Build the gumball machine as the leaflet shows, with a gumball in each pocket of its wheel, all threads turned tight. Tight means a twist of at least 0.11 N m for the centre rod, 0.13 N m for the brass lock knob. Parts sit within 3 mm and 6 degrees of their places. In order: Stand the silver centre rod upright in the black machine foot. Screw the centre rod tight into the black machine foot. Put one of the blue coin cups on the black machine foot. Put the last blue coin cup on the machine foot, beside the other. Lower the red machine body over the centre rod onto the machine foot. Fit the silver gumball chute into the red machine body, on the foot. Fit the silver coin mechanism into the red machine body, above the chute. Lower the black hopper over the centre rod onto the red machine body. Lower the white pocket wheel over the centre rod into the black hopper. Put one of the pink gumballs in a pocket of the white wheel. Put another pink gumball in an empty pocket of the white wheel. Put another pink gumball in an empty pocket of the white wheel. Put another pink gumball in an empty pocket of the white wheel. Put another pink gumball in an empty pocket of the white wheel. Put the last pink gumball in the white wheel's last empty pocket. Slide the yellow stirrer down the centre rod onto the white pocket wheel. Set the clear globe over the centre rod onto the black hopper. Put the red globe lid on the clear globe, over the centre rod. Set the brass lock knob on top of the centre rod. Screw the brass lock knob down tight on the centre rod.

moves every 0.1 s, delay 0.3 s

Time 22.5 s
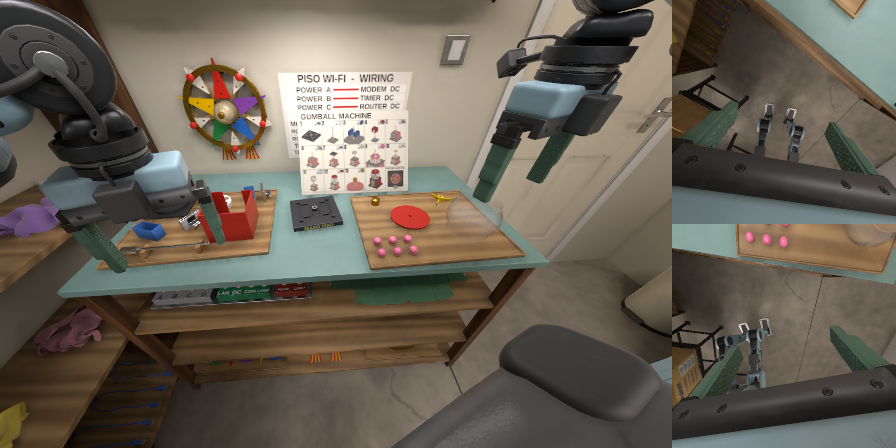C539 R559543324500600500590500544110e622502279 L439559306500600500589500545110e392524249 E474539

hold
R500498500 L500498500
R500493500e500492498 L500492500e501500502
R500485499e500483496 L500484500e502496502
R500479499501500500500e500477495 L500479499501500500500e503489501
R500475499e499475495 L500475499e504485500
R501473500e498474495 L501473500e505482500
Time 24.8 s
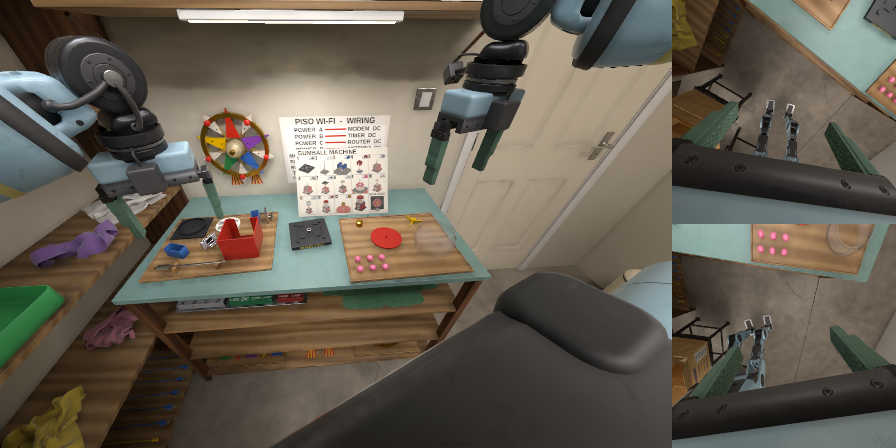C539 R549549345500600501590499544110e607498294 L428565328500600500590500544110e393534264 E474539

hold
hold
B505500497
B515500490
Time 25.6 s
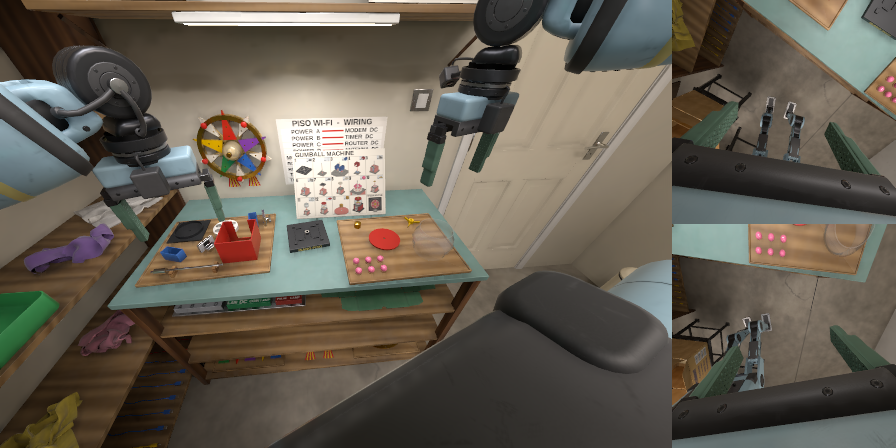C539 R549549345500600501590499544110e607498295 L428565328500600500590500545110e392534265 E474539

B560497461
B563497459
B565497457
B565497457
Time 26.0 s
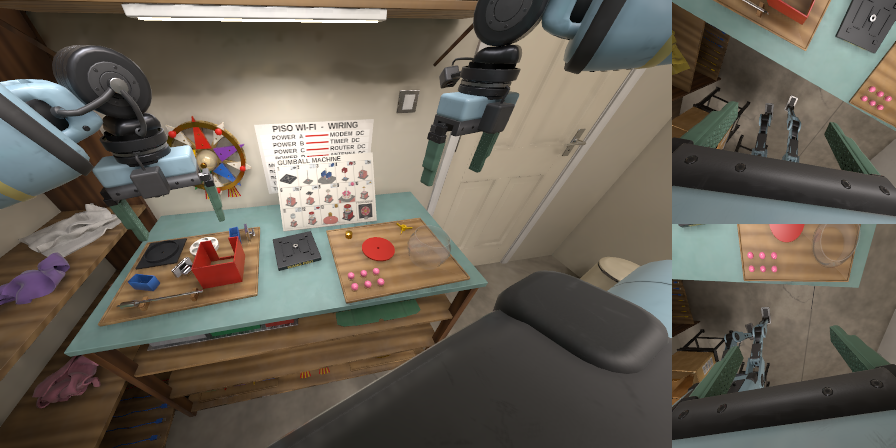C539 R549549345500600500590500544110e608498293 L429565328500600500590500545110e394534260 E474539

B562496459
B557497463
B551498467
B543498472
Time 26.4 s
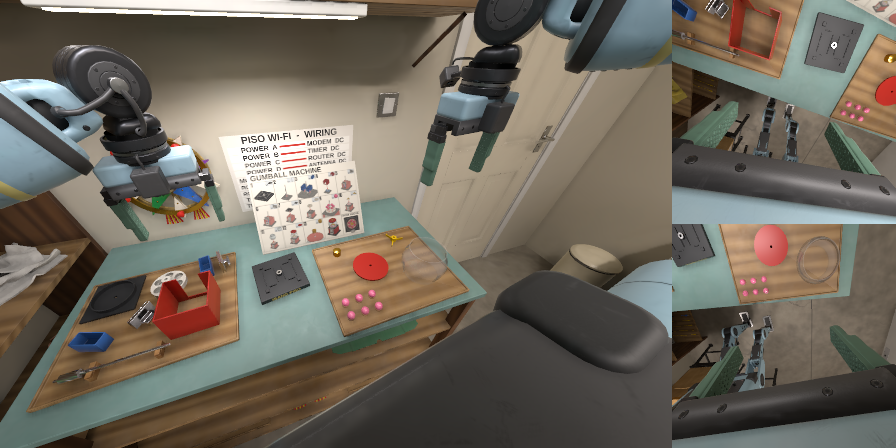C539 R549549345500600500590500544110e608498292 L429566328500600500590500544110e394534259 E474539

B533498478
B522499485
B511500492
hold
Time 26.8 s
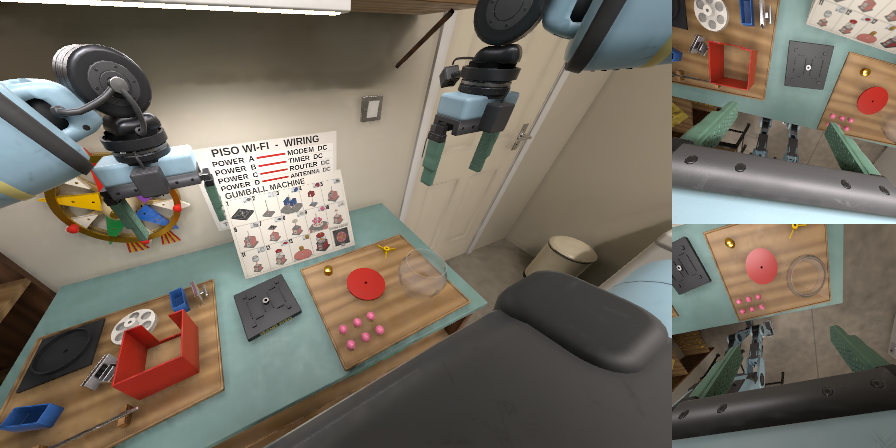C539 R549549345500600500590500544110e608498293 L429566327500600499590500544110e393534263 E474539

hold
hold
hold
hold
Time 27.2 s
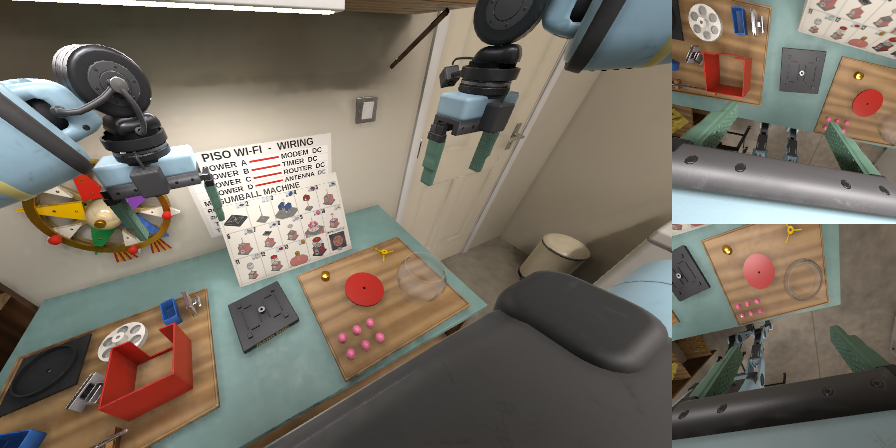C539 R549549345500600500590500544110e607498294 L429565328500600500590500544110e393534264 E474539

hold
hold
hold
L500500500 E510502
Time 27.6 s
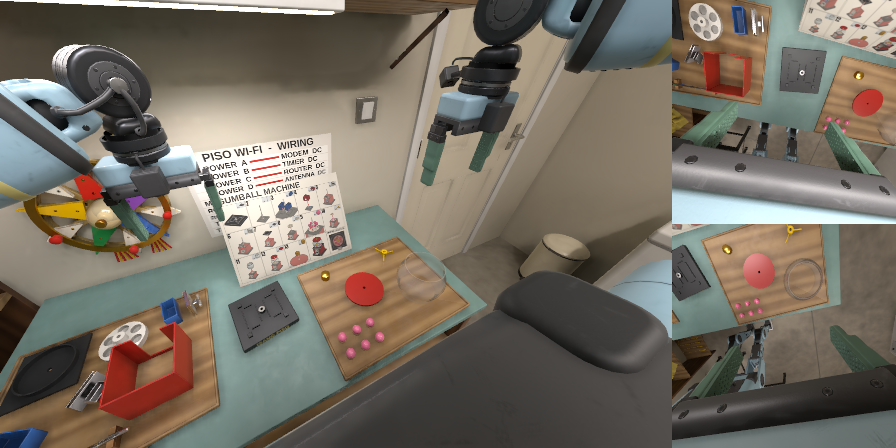C539 R549549345500600500590500544110e607498294 L429566328500600500590500545110e393534264 E474539

E535507
E566513
E587517
E587517
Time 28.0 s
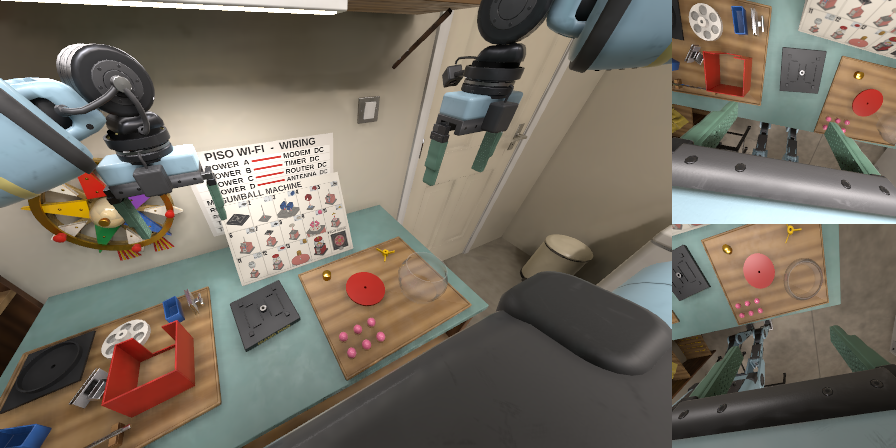C540 R558549341500600500593500537110e612498285 L436565333500600500593500537110e396534272 E479540

E565513
hold
hold
hold
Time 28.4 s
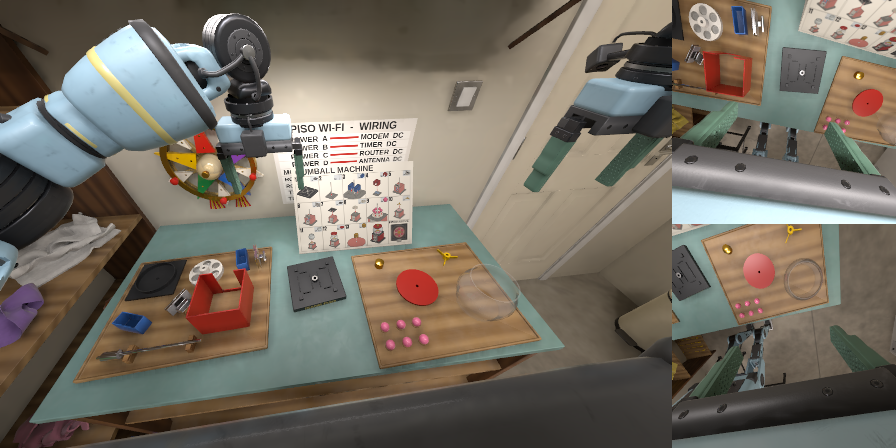C544 R589547317500600500600500506110e624496247 L471564347500600500600500507110e414533302 E497543

hold
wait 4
L501501500500500499500
L503501500500499498500
L505502500500499497500
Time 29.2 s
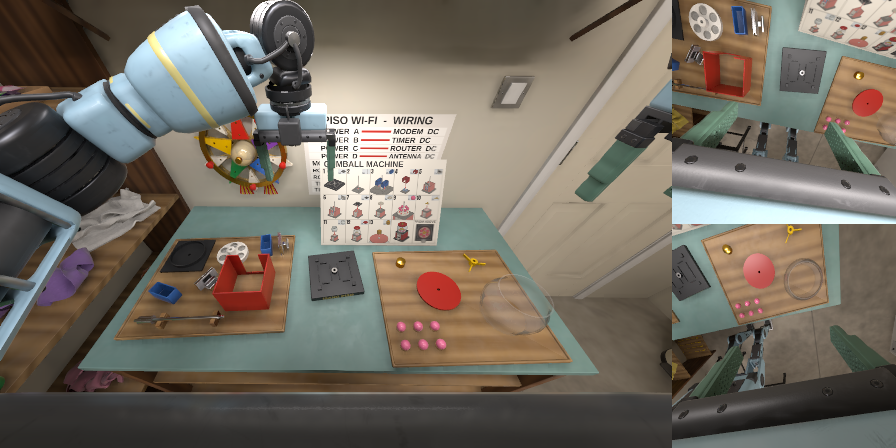C544 R594547312500600500600500501110e624496240 L478564348500600500600500501110e418532307 E500544

L507502500500499495500e497499499
L508503499500499494500e496499499
L510502499500498493500e495500499
L512504499499497491500e495502500
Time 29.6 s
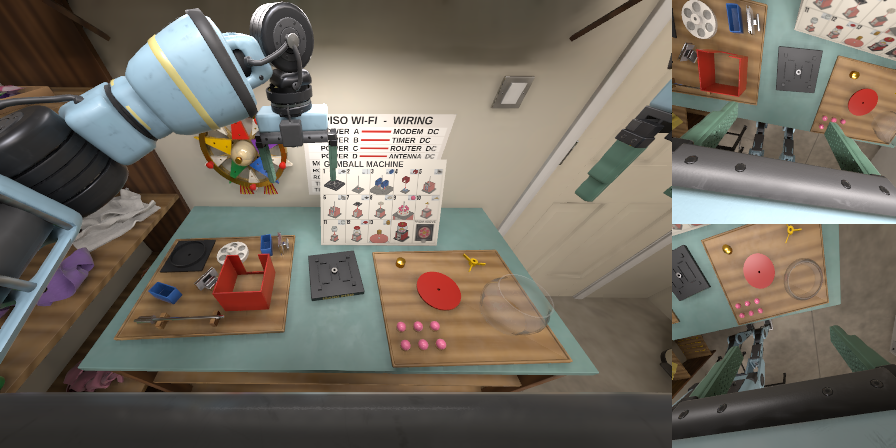C544 R594547312500600500600500501110e624496240 L480565349506600500600494503110e417533307 E500544

L514503499499497490500e494501499
L515502498498496489500e494501499
L517502498498495488500e493502499
L518502498497495486500e492503499
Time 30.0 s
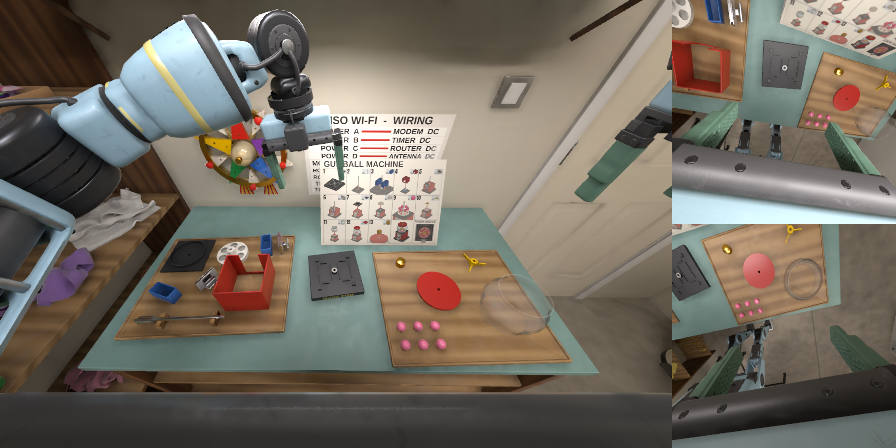C544 R594547312500600500600500501110e624496240 L485566348517598499598483506110e415533306 E500544

R500500500 L519499498497494485500e491502498
L520498497496493484500e490502497
L521497497495492483500e490503497
L520494498494491483500e489504497
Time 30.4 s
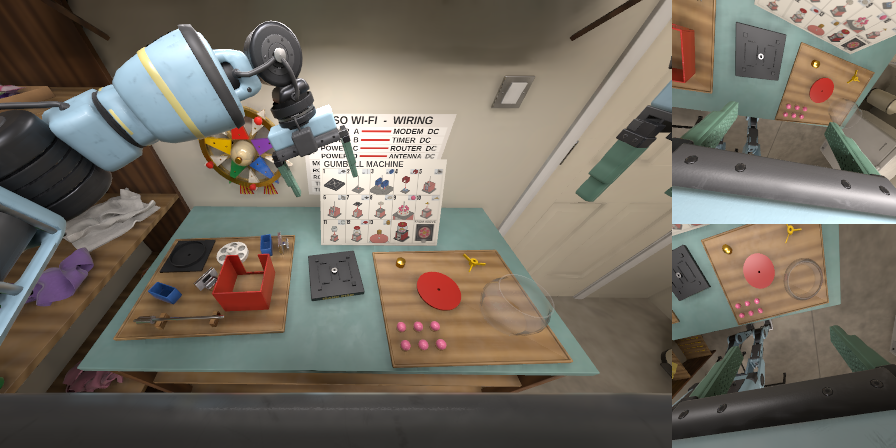C544 R594547311500600500600500501110e624496240 L493566347537593498592464515110e412534305 E500544

L520492498493490482500e489504497
L519490499492489481500e487504496
L518487501492488480500e487503496
L516486503490487479500e487505496
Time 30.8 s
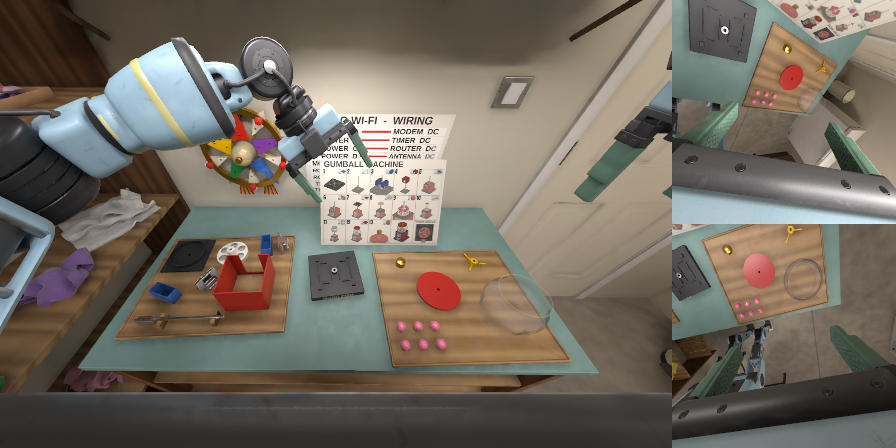C544 R594547312500600500600500501110e624496240 L502564346560580497577444531110e408535304 E500544

L513484505489486479500e487505495
L510482508488484479500e486504495
L507481510486483478500e486504495
L502482514485483478500e486505494
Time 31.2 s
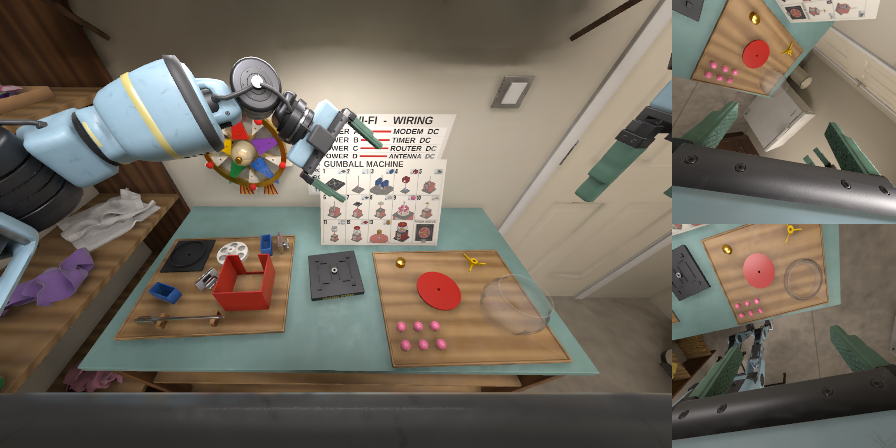C544 R594547312500600500600500501110e624496240 L510557348584554503544429556110e402537303 E500544

L497480518485482478500e486504493
L492484521484480478500e486506493
L487487524483479478500e486506493
L482487527483478478500e486504493
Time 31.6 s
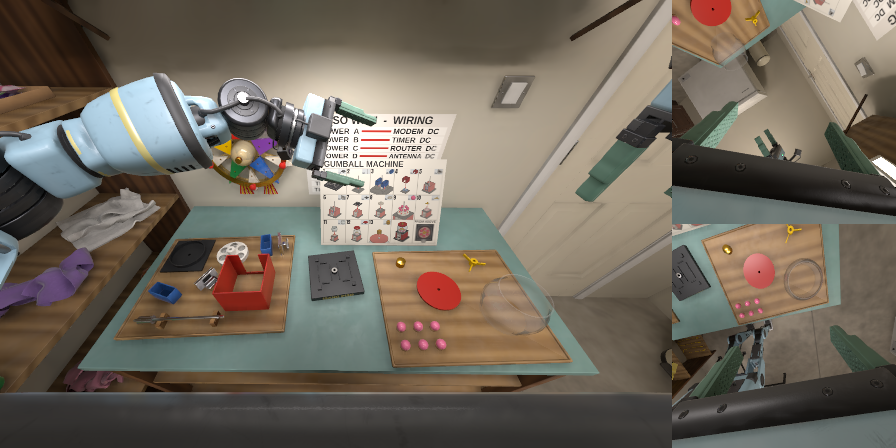C544 R594547312500600500600500501110e624496240 L510550353594530516508435576110e396538300 E500544

L475493529482477479500
L469498530482477479500
L464501530482476480500
L458508530482475481500
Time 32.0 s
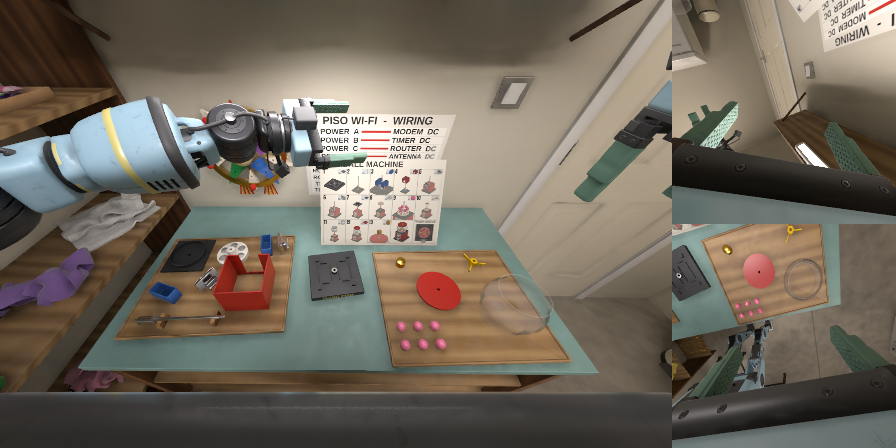C544 R594547311500600500600500501110e624496240 L500545366588505547458466584110e390540297 E500544

L454512528482474481500
L449520525482473482500
L445525521483472484500
L442530515483472485500
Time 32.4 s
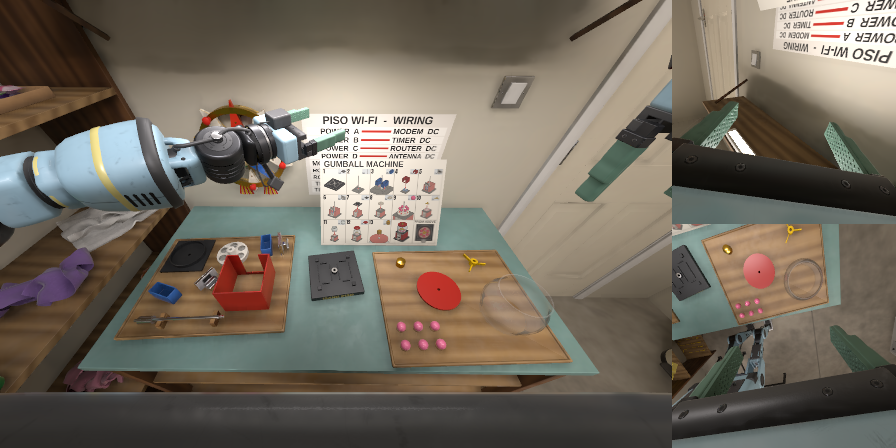C544 R594547312500600500600500501110e624496240 L484548377569498573427501569110e384542293 E500544

L441533509484472486500e489504491
L439535504485472487500e489502491
L439537497485471489500e490502491
L440539490485471491500e490503491
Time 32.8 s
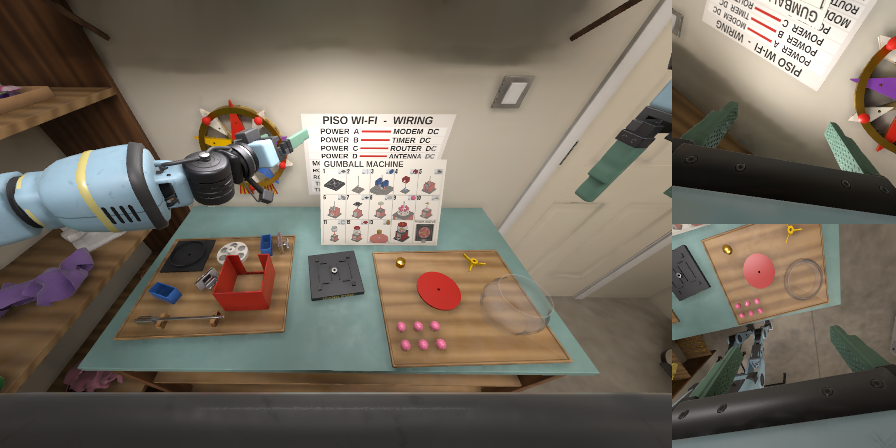C544 R594547312500600500600500501110e624496240 L456562384528510595410536523110e379544289 E500544

L440537484486472492500e490502490
L439539478486472493500e490503490
L438535472486471495500e489501488
L437533465485470496500e489500487
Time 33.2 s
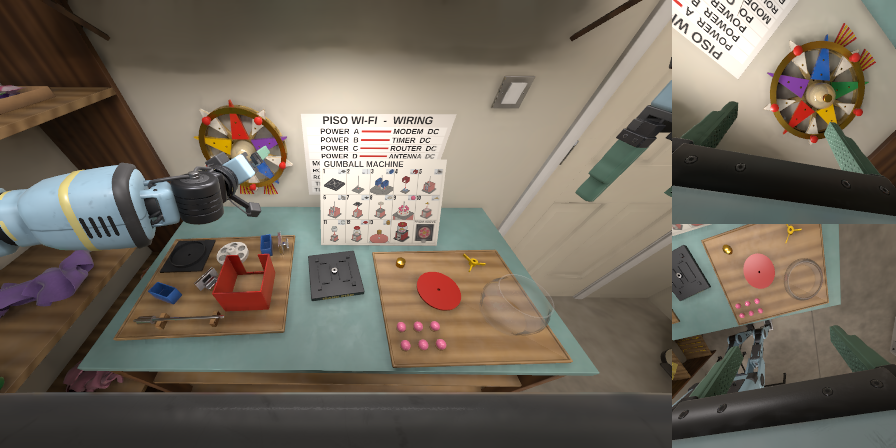C544 R594547311500600500600500501110e624496240 L429579378489529595416549475110e374545284 E500544

L438530459485470496500e488499485
L442527455484472497500e487499484
L448521455484475497500e487498483
L456517456485477497500e488497484
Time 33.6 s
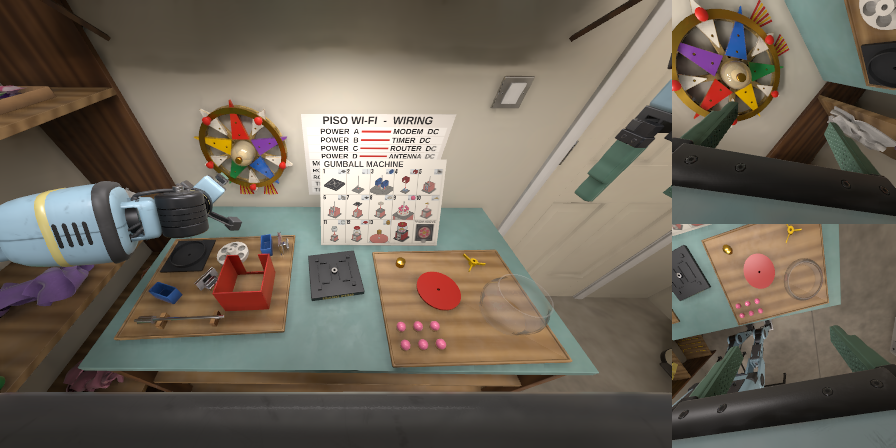C544 R594548312500600500600500501110e624496240 L402594362454550573441544432110e369546278 E500544

L464513458487479497500e490497485
L470510459487482497500e491498485
L475507461488484497500e492498486
L479507463488485497500e493499488
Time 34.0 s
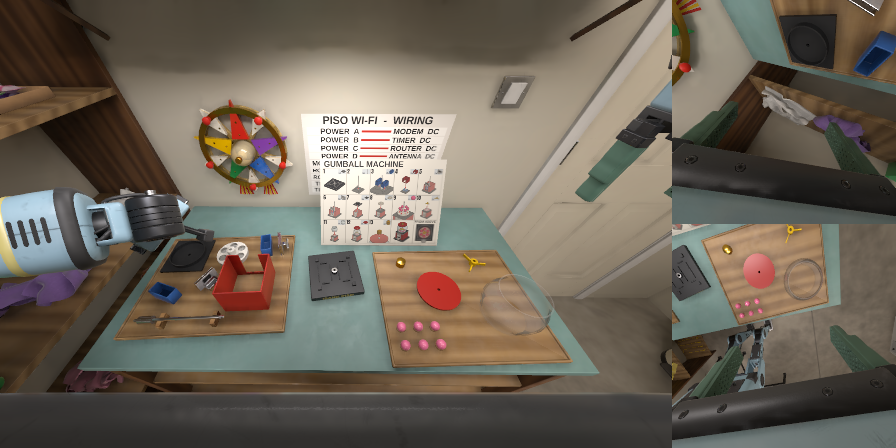C544 R594547311500600500600500501110e624496240 L385600344438564546466531411110e363545271 E500544

L483505467489487497500e494499489
L487503470491489498500
L490502473492490498500
L492502477492491498500
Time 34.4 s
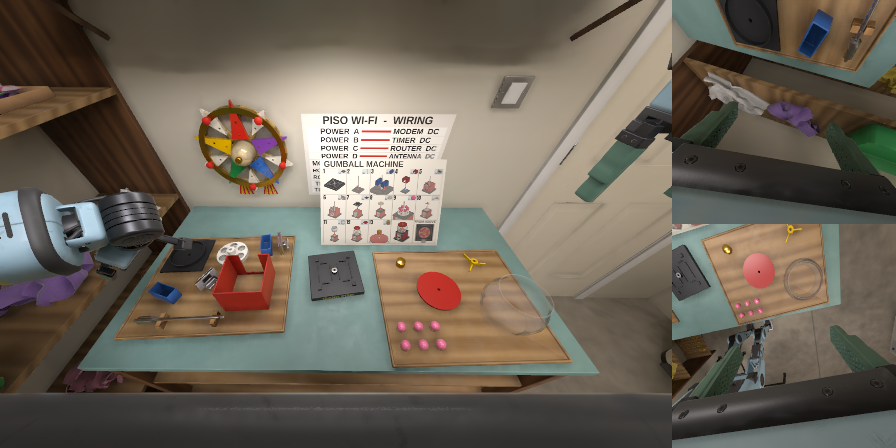C544 R594547311500600500600500501110e624496240 L376603327434573519488515402110e360544264 E500544

L494501481494493498500
L495501485495495499500
L497500488496496499500
L498500492
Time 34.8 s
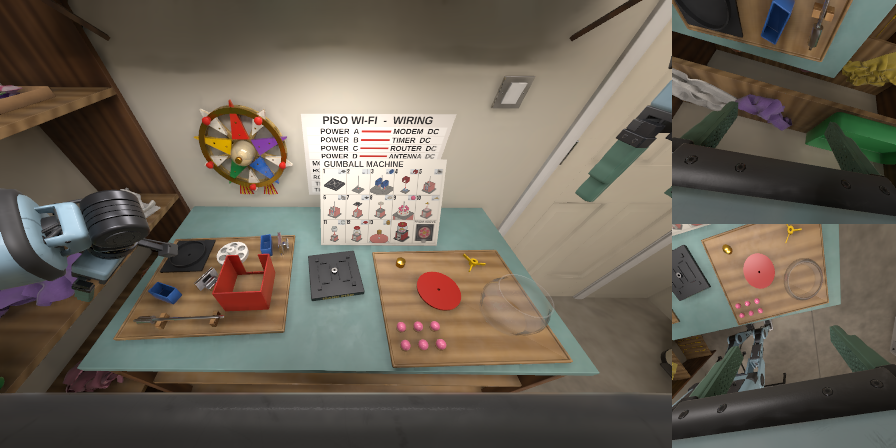C544 R594547311500600500600500501110e624496240 L372604317435576502502504400110e358545260 E500544

L499500496499499500500
hold
hold
hold
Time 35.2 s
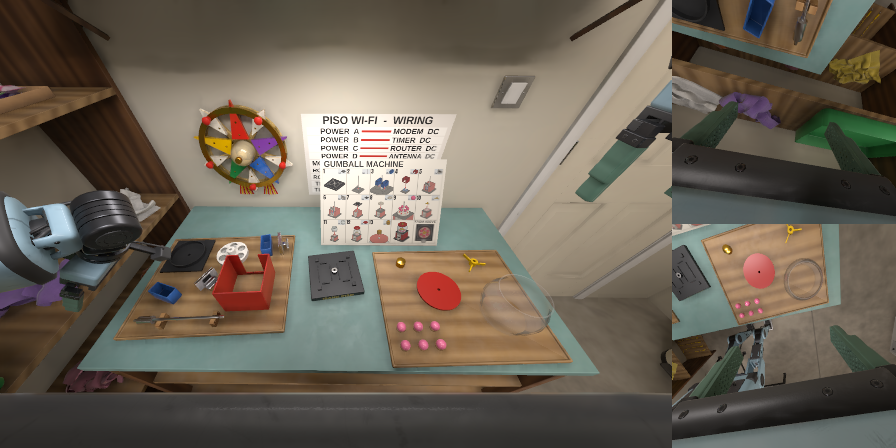C544 R594547311500600500600500501110e624496240 L371604313436577497505500400110e357545259 E500544

R502500500
R505501500501501501500
R510503500502501502500
R514505499502501502500e508508491
R517506499503501503500e509510489
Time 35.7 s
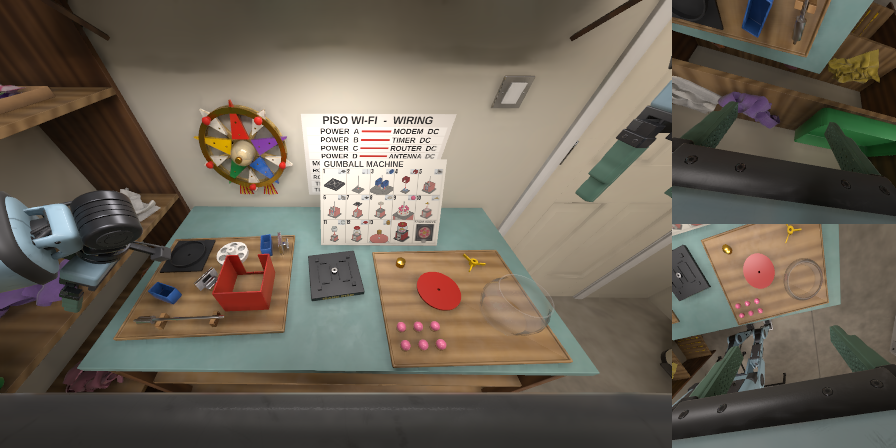C544 R594547311500600500600500501110e625497239 L371604313436577497505500400110e357545259 E500544

R519508499504502503500e512515488
R522511499504502504500e515521487
R523514500505501505500e515524487
R523519501505501505500e516528487
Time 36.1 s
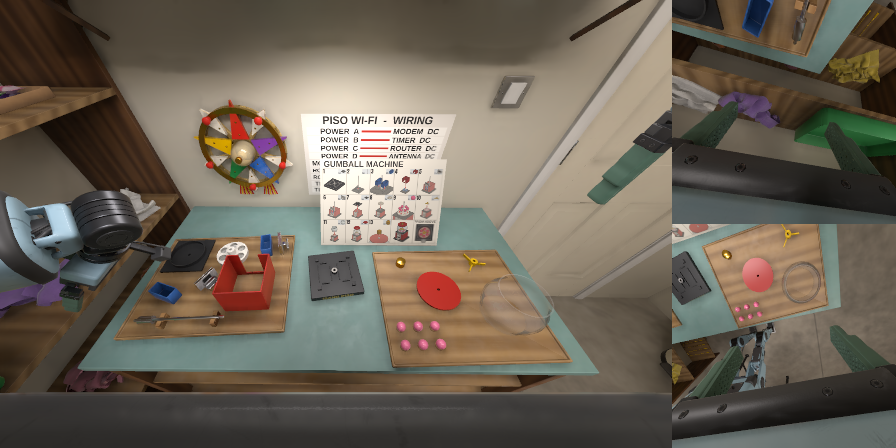C544 R602550311496600505600504498110e630502235 L371604313436577497505500400110e357545259 E500544

R521523501505500506500e516532489
R517526503505499506500
R513530505505498506500
R507533508505496507500
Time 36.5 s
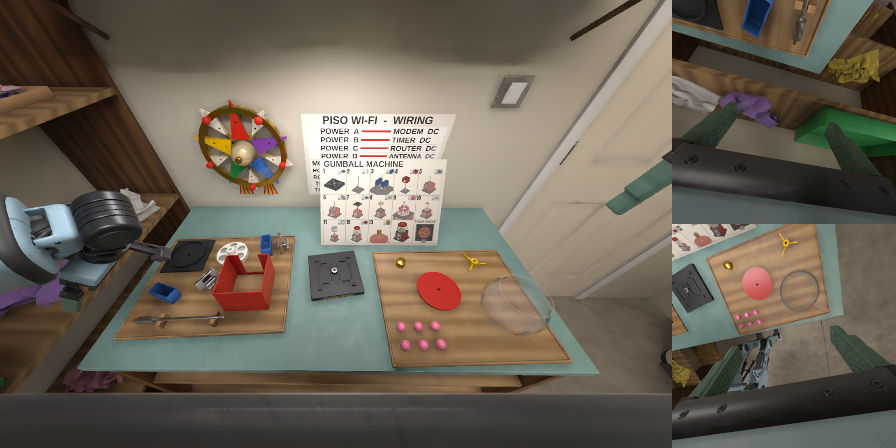C544 R611557311489599511599512497110e637515229 L371604313436577497505500400110e357545259 E500544

R500536512506494507500e510544504
R492538516506492506500e507545511
R482537520506490505500e504545517
R475535523506488505500e500544523
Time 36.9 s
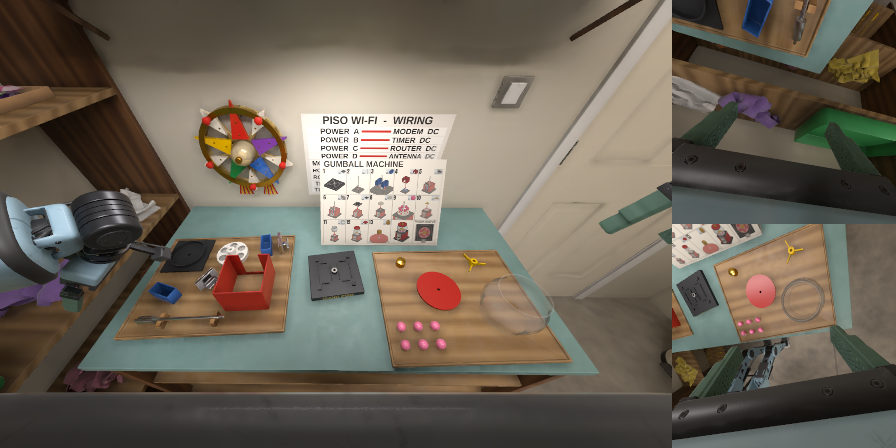C544 R616571314477596518597522503110e642533229 L371604313436577497505500400110e357545259 E500544

R472529524505486504500e497540526
R470525524504484503500e493535532
R468518524504483502500e490528535
R464517524503482500500e487523538
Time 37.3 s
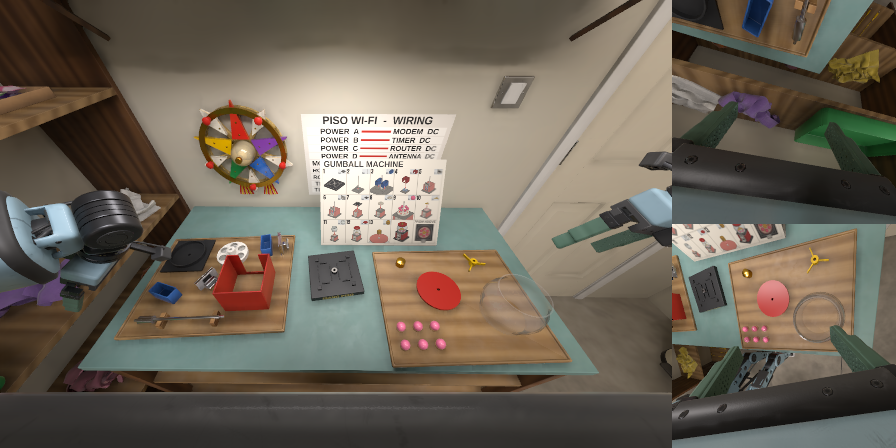C544 R606588324465591521592530524110e642552239 L371604313436576497505500400110e357545259 E500544

R461513524503481498500e484518541
R460508524504479497500e482512542
R461506521503478495500e480506542
R463502519503477493500e478501541
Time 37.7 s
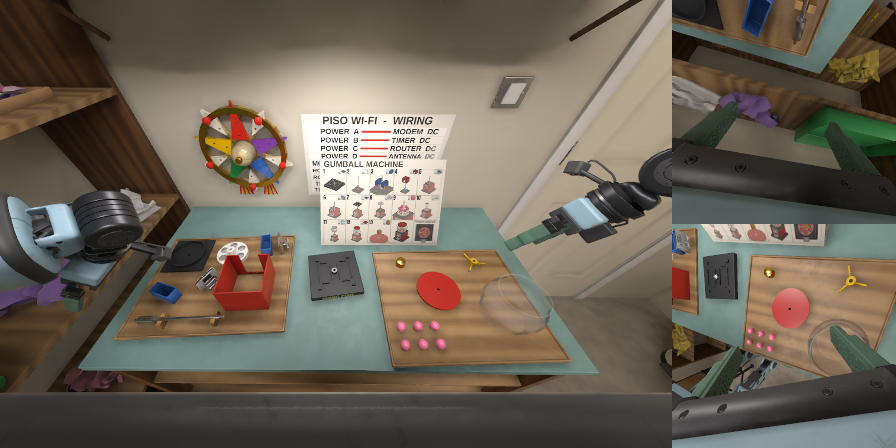C544 R590596335459590515582529550110e637563255 L371604313436576497505500400110e357545259 E500544

R467498517503477492500e477495539
R470497515503478491500e476491537
R472494514503479490500e476488534
R475491513503480489500e475485531
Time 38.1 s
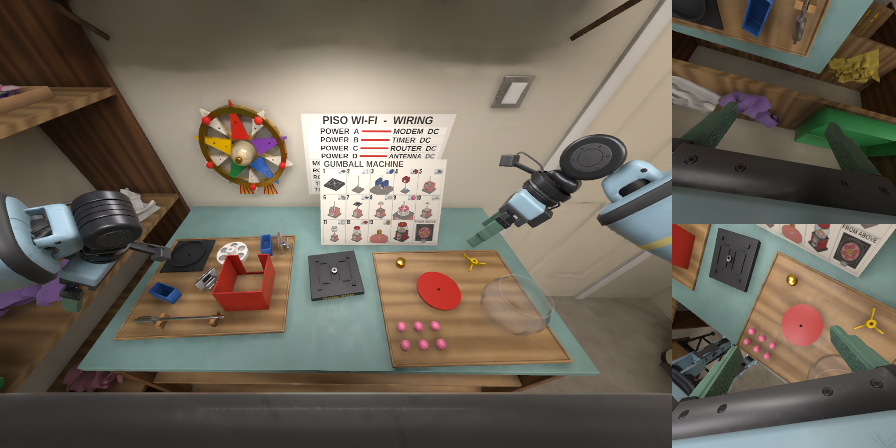C544 R575597342463593506564521574110e627564274 L371604313436576497505500400110e357545259 E500544

R478491512502481489500e476483528
R481489511502484490500e478482523
R484490508502486490500e480484519
R487488508503487490500e482483516
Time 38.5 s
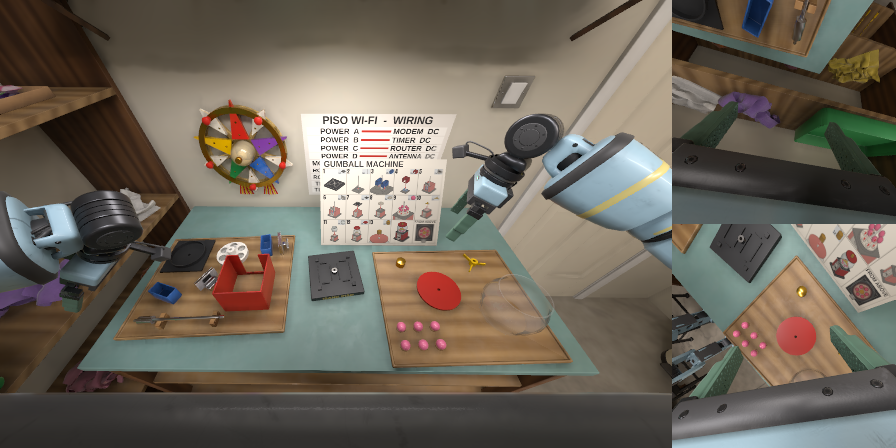C544 R562594349478598499537509593110e616557287 L371604313436576497505500400110e357545259 E500544

R490490506502489491500e484485513
R492491505501492493500e486487510
R494492505501494494500e489489507
R496495503501495495500
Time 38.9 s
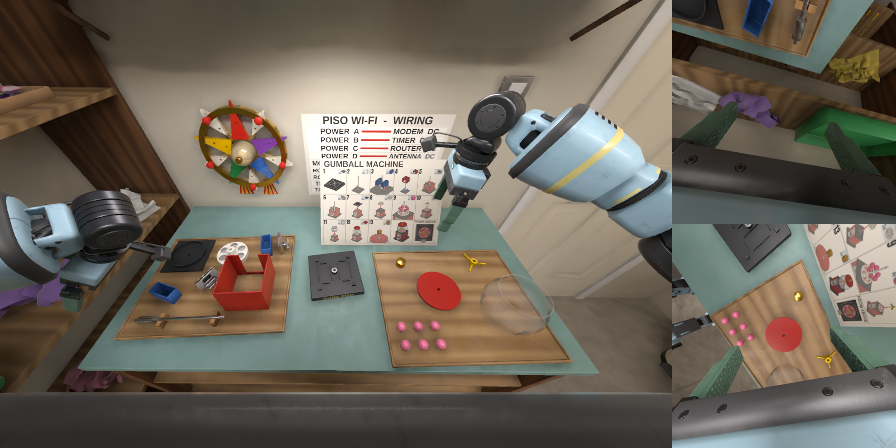C544 R556589352493600499518502598110e608550295 L371604313436576497505500400110e357545259 E500544

R498497501
R499498500500499499500
hold
hold
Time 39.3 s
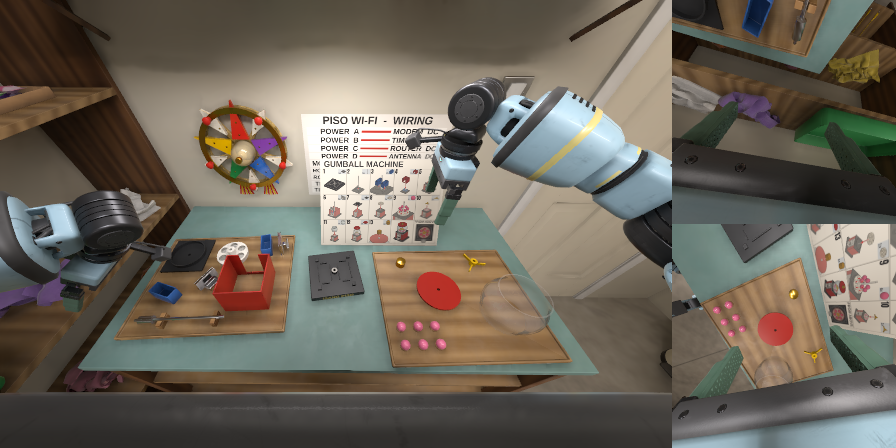C544 R554587354500600500511500599110e604547297 L371604313436576497505500400110e357545259 E500544

L501520500500500500475
L502540501500500500460e504508510
L502550501499500500460e506511514
L502550502500501499460e507513514
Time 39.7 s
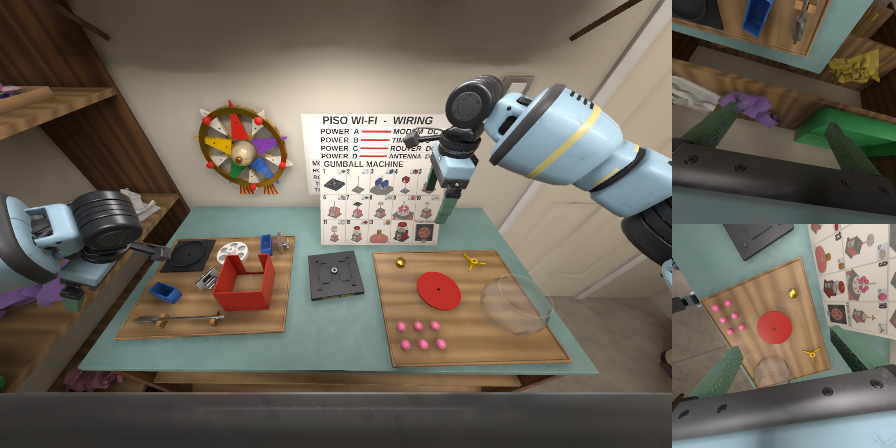C544 R554586354500600500511500599110e604547297 L371605313436577497505501400109e357546260 E500544

L502549501500501499500
L502546500500500500483
L502535500
L502522500
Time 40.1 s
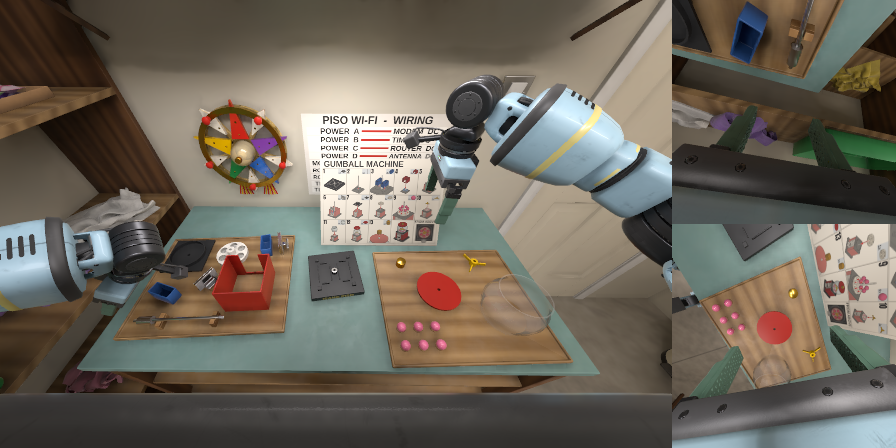C544 R554586353500600500511500599110e604547297 L372626313436577496505500400051e361552266 E500544

L501510500500501499500
hold
R499500500 L500500500
hold
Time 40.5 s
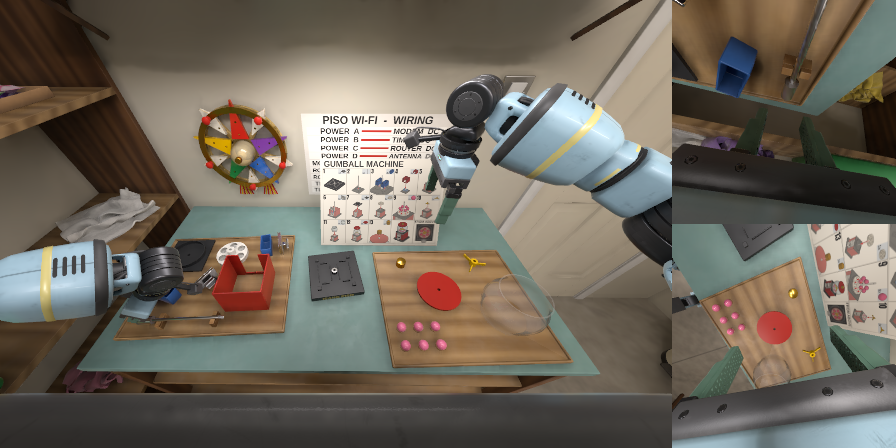C544 R554586353500600500511500599110e604547297 L373639313436576496505499400042e363556269 E500544

L500501500
L497504500
L494510499
L491518498
